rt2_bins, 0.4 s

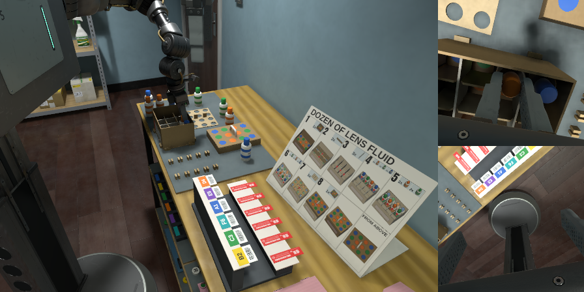R 521 -82 563, 0 0 -100, 0 -100 0, 110. L 362 446 109, 14 7 -99, 45 -89 0, 21. Base. Camera 599 -632 730, -7 81 -58, 100 9 1

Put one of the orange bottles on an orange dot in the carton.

0 128 128 128 128 128 128 0 128 128 125 128 129 128 172 128 128 128
